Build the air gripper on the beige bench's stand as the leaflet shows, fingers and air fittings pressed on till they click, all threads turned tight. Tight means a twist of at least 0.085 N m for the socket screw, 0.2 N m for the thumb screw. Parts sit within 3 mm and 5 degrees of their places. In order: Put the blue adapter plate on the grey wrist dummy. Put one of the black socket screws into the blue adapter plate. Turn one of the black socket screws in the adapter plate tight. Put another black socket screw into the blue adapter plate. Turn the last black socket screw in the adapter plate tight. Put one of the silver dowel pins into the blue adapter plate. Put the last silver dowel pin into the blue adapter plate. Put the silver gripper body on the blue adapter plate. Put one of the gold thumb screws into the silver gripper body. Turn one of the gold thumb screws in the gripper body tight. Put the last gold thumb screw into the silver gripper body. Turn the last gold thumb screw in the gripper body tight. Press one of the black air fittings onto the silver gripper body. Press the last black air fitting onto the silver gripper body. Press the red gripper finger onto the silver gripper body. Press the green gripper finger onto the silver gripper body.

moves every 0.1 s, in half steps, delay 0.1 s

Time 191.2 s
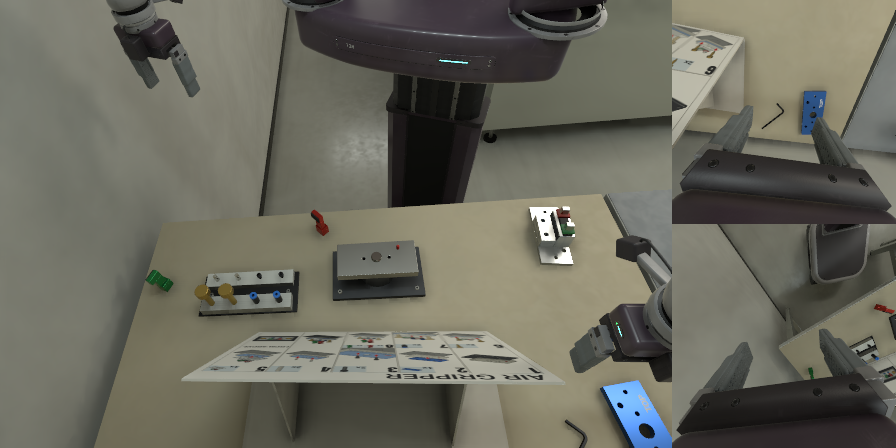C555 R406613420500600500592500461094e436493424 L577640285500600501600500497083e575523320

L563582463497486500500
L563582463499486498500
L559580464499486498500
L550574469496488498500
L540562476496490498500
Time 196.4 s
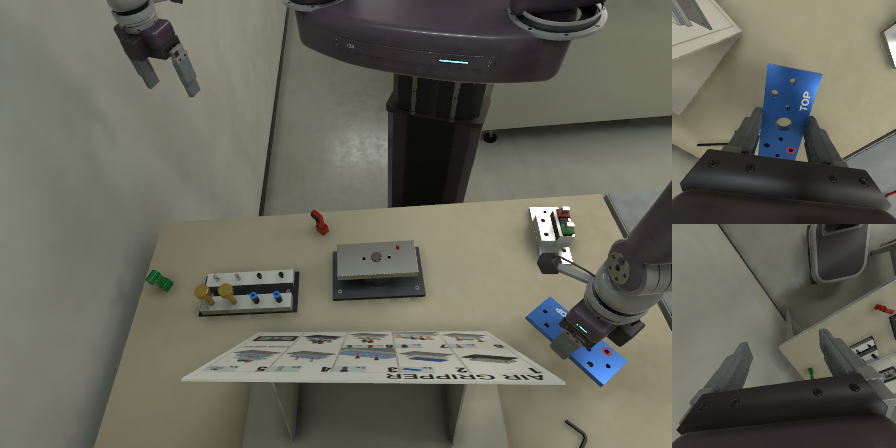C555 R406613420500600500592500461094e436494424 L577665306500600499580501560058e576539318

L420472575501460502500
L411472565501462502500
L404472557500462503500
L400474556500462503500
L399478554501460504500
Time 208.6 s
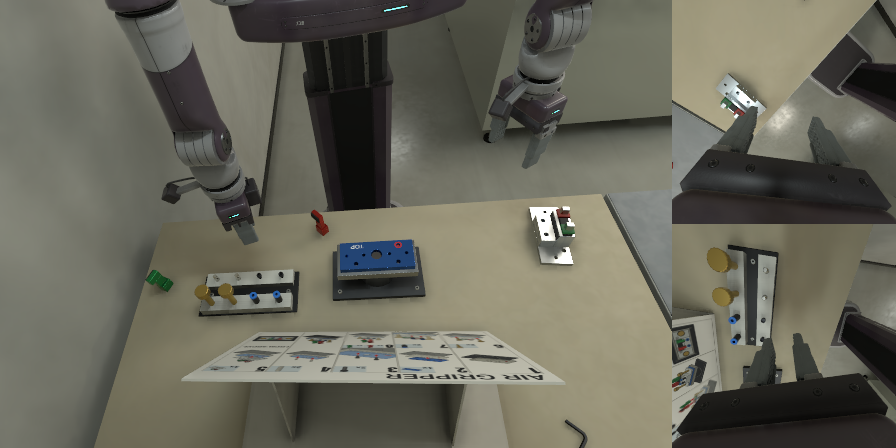C555 R445653353500600501466499594027e444526371 L566635381500600500450500587072e564508388

R550566457497464500500
R536556468496468498500
R521540484497476497500
R508522493499486498500
R502508499497494500500
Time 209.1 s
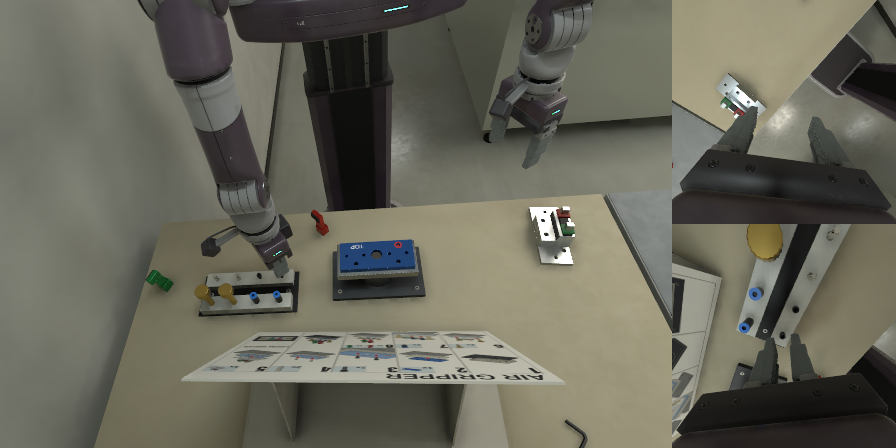C555 R455668344500600501441499581021e453543365 L566635381500600500450500587072e564508388

R500502500497498500500
hold
R500498503500500500500
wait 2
R498498501 L497498503
R497498503 L495498504
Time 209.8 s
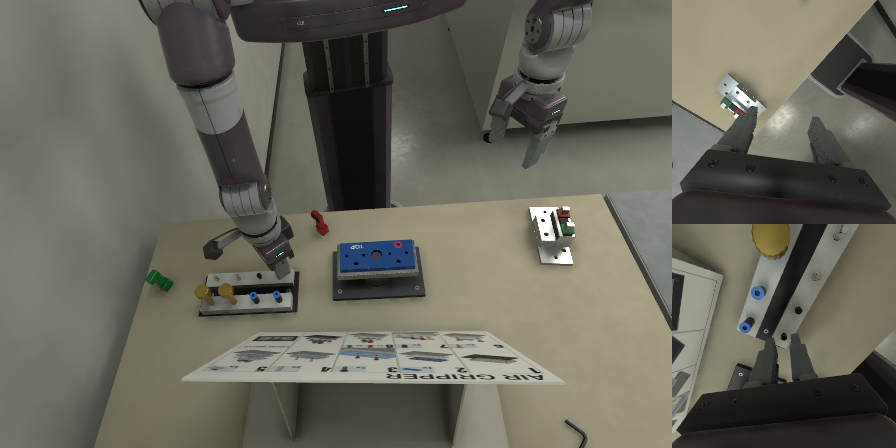C555 R455668344500600500440500580021e453544365 L566635381500600500450500587072e564508388

hold
hold
hold
R500502500
R499506498500500500496
R498512501
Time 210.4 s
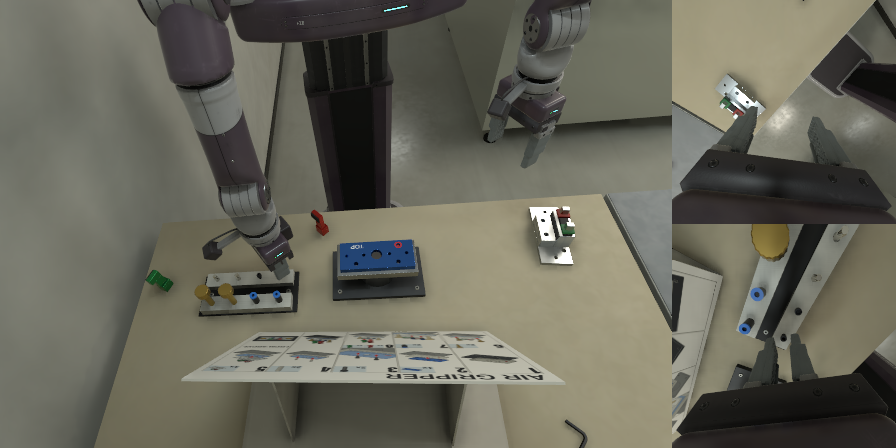C555 R454669344500600500440500580021e453545365 L566635381500600500450500587072e564508388

R498518501
R500518500
R498516501
R500512500
R498508501
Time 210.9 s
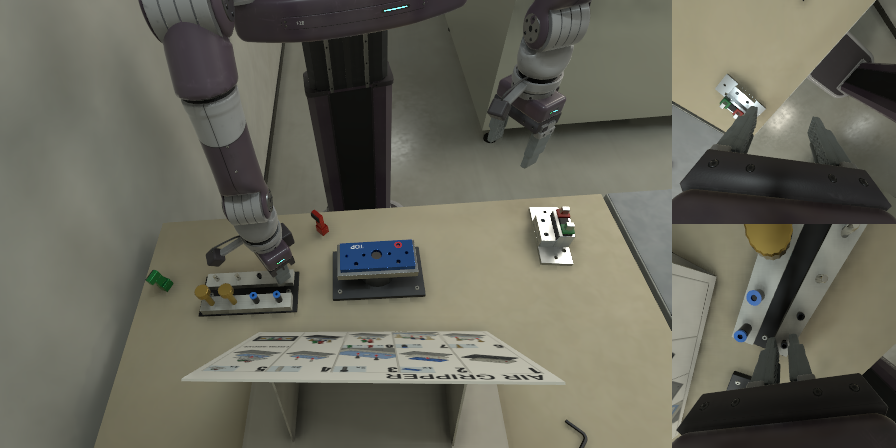C555 R454673344500600500440500580017e453549365 L566635381500600500450500587072e564508388

hold
hold
R501498502500500500483
hold
hold
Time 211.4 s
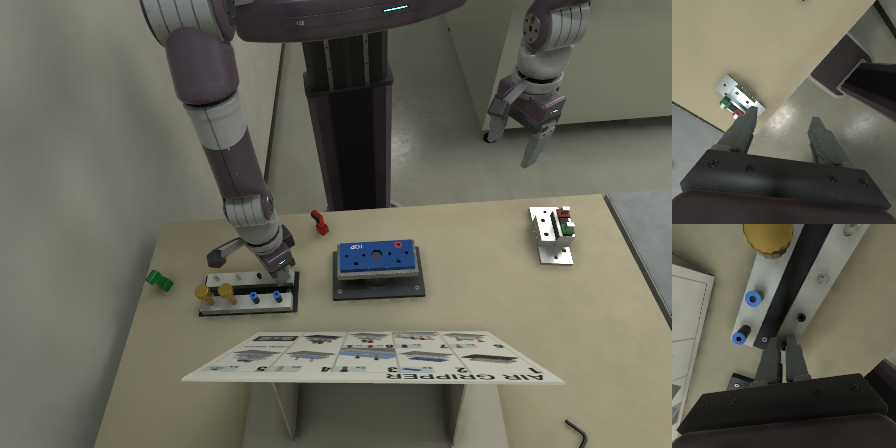C555 R454674343500600500440500580009e453550365 L566635381500600500450500587072e564508388

hold
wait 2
R500488503
R500474503
R500454503500498500500
R504442502500496500500
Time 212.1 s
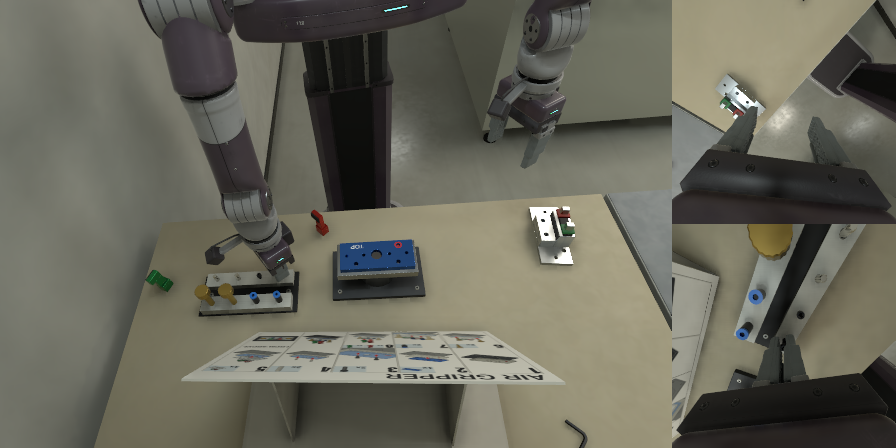C555 R454671343500600500440500580008e453548365 L566635381500600500450500587072e564508388

R515440502500490500500
R527444503500480500500
R540452503502472499500
R551458501502464499500
R554464501500462500500
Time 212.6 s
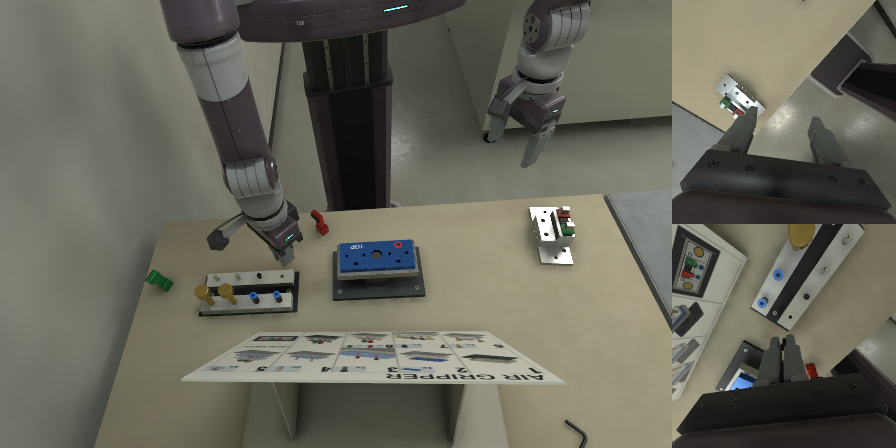C555 R461657344500600500427500569008e457534367 L566635381500600500450500587072e564508388

R555466502500460500500
R556466504502460499500
R556468504502462499500
R558478502500462500500
R561488503500460500500
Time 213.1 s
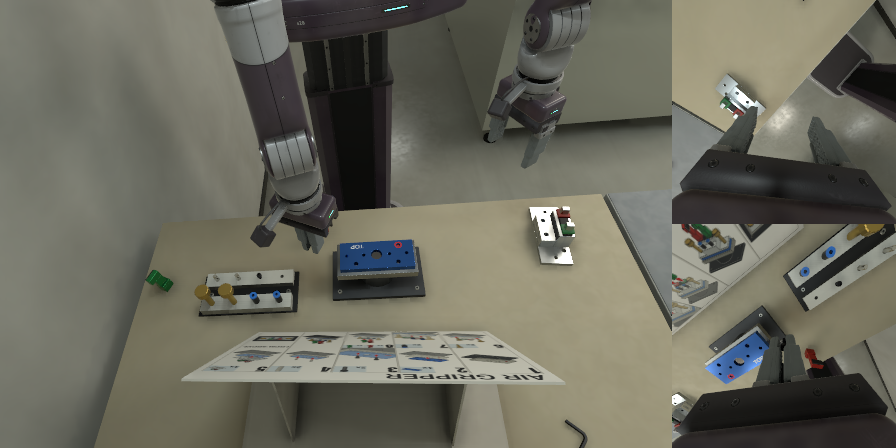C555 R476648344500600500408500538008e467527371 L566635381500600500450500587072e564508388

R562496501502460499500
R564502503502462499500
R564508503499462498500 L498500501
R564508503499460498500
R564508503500460497500
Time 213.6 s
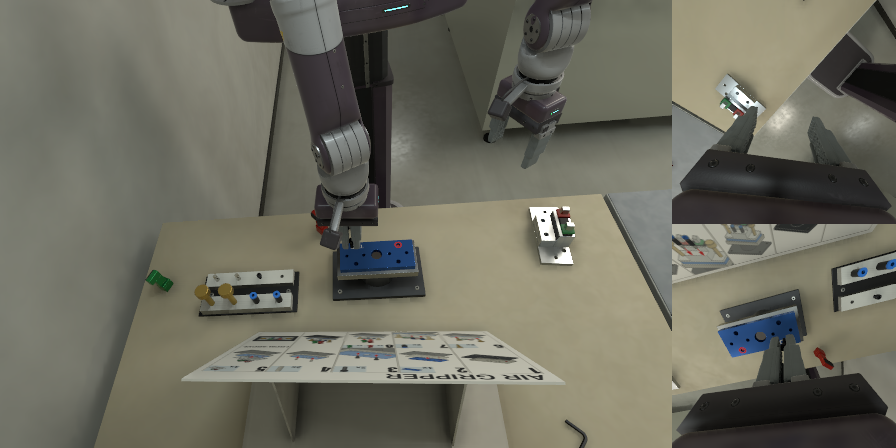C555 R493648344499600500400499502008e479529373 L566635381500600500450500587072e564508388

R561508503500462497500
R551512501499468498500
R540516503500474500500
R524516503500484500500
R510512502499494498500
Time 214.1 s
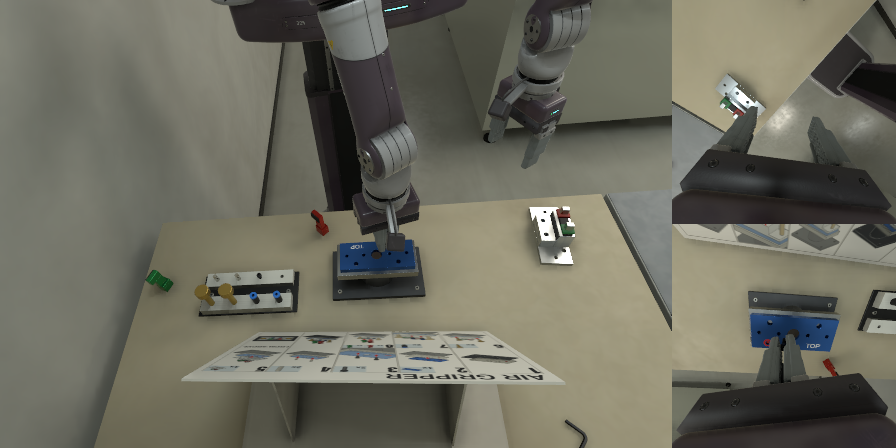C555 R508652345499600500404499473008e488535376 L566635381500600500450500587072e564508388

R500508503499498498500
hold
R498498501
hold
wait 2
R496498501
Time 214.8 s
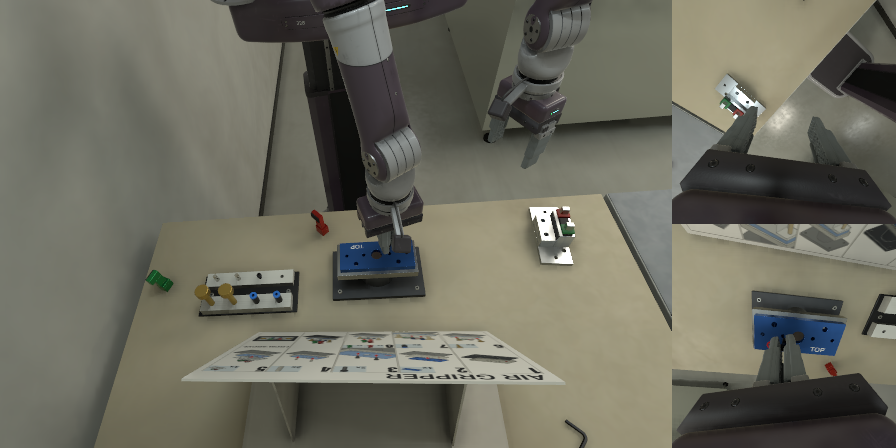C555 R508654345500600500404500471008e489537376 L566635381500600500450500587072e564508388

hold
hold
hold
R501502502
R503506500
R503510500
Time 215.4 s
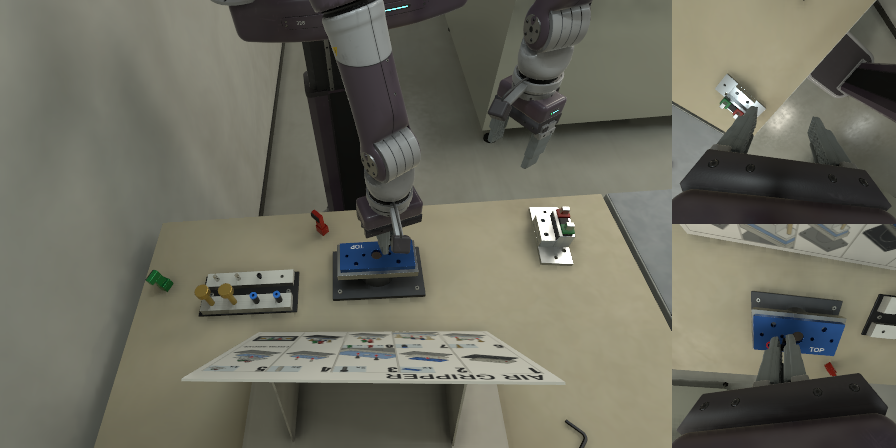C555 R508654345500600500404500471008e489537376 L566635381500600500450500587072e564508388

R500510503
R498508501
R498506501
hold
R497500503
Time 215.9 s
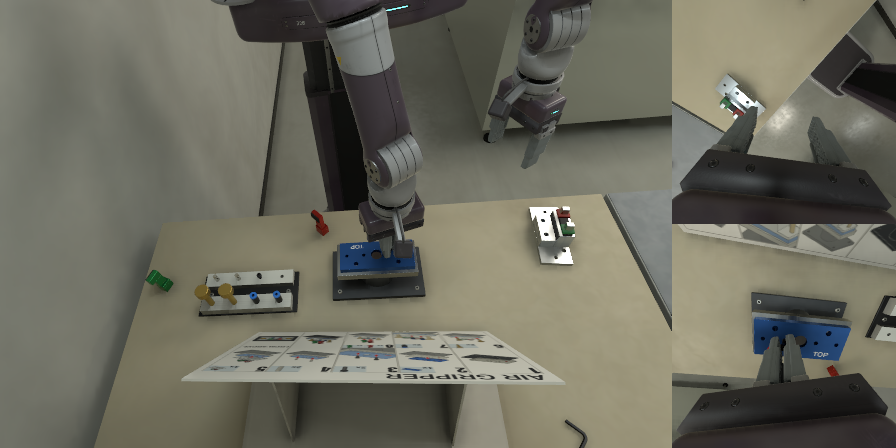C555 R509657344500600500404499471008e489540375 L566635381500600500450500587072e564508388

hold
hold
R498502501
R498508501
R498510501
R497508500
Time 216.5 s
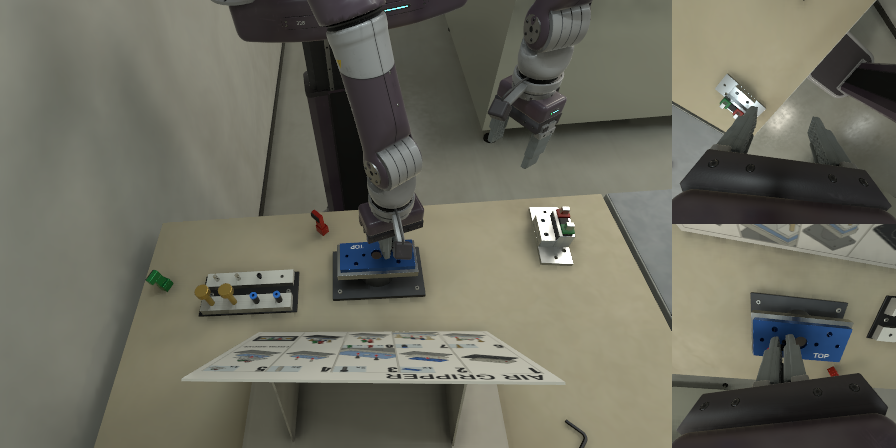C555 R509658344499600500404499471008e490541375 L566635381500600500450500587072e564508388

R497508503
R497506503
R498502501
hold
hold
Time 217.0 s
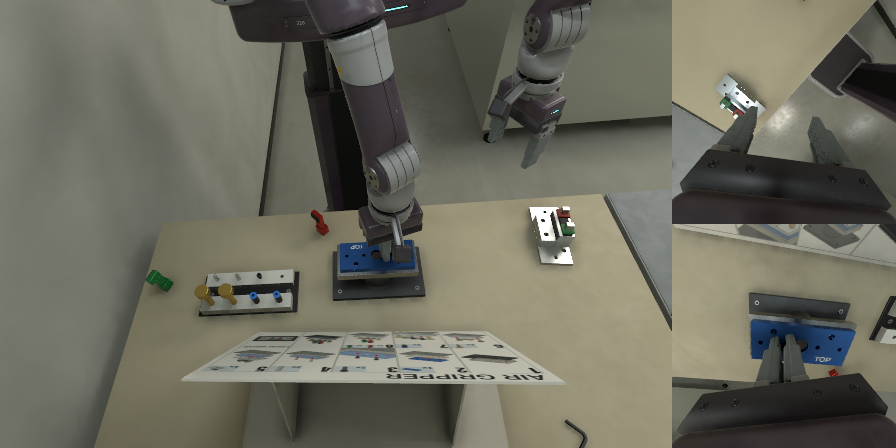C555 R509660344500600500404500471008e490543375 L566635381500600500450500587072e564508388

R498502501500524500500 L498498501
R498502501500552500500
R498502501500580500500
R498502501500600500500
R498502501500610500500
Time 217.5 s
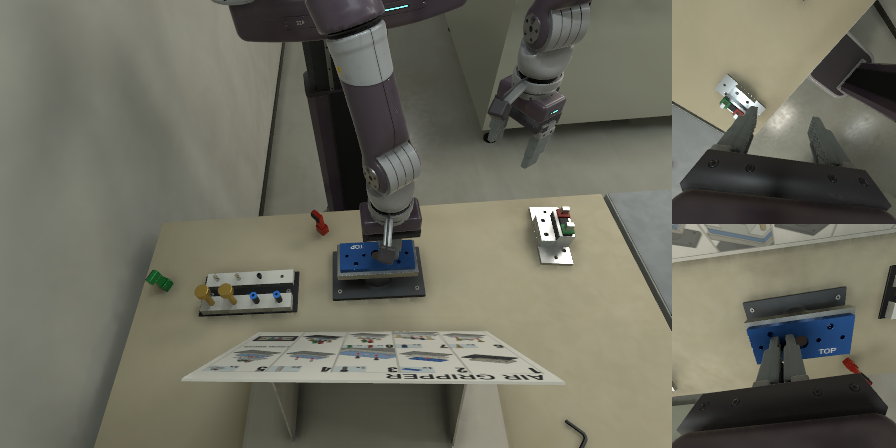C555 R509660344500600500400500505008e489543375 L566635381500600500450500587072e564508388

R498502501498612501500
R500502500498612501500
R500502500500612500500
R500502500499612498500
R500502500497614500500
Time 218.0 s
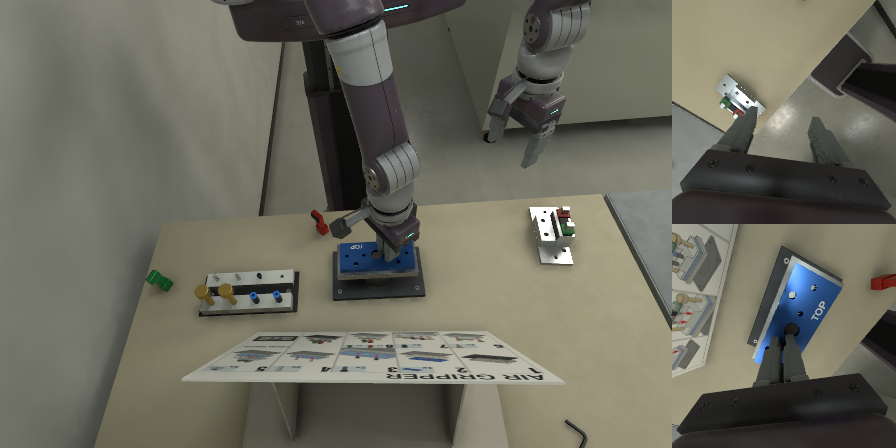C555 R508660345500600500451500587008e489543375 L566635381500600500450500587072e564508388

R500502500500614500500
R500502500500612500500
R502502499499612498500
R502502499497614500500
R502502499497614500500
